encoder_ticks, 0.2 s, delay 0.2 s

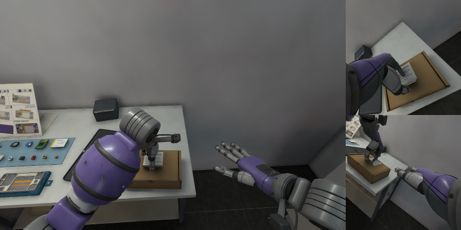R joints 29 66 -27 137 24 -47 51, 415 -171 103, 16 22 -96, 94 26 22, 49, tips 69 88 87, 34 146 93, 6 157 98, -23 148 93. L joints 60 12 -35 105 12 -106 40, 501 70 76, -26 2 -97, -96 -8 25, 19, tips 15 -21 125, 16 -67 124, 7 -43 73, -10 -40 65. Torso joints 364. Base. Camera 190 0 549, 76 0 -65, 0 -100 0
2375,2795,1744,3612,2321,1517,2630,49,69,88,87,34,146,93,6,157,98,-23,148,93,2734,2186,1655,3244,2179,844,2499,19,15,-21,125,16,-67,124,7,-43,73,-10,-40,65,364,0,0,2048

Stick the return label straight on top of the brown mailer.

2378,2793,1743,3610,2322,1516,2629,49,68,87,86,34,147,93,6,157,98,-23,149,93,2728,2188,1654,3253,2178,839,2501,53,15,-5,124,15,-101,123,7,-44,73,-10,-40,66,364,0,0,2048
